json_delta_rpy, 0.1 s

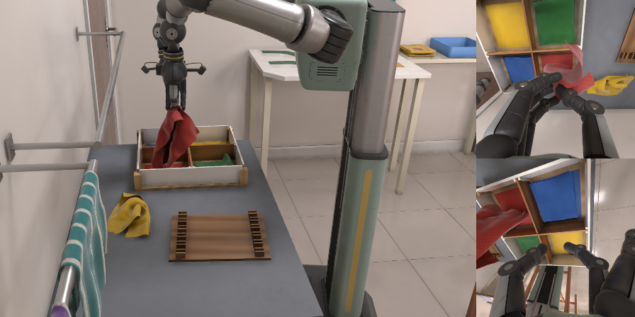R 532 -123 200, -15 20 -97, 6 -98 -21, 26, tips 0 -22 145, 23 103 129, 0 21 147, -23 103 129. L 496 62 249, 0 -4 -100, -7 100 -4, 0, tips 0 9 144, 23 1 145, 0 -9 147, -23 1 145. Base. Camera 241 1535 800, 3 -90 -44, -100 -5 3

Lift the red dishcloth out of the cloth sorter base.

{"right": {"grip": 0.21}, "left": {"position": {"x": -5.5, "y": 0.2, "z": 10.9}, "rotation": {"roll": 0.2, "pitch": -0.2, "yaw": -2.5}}}
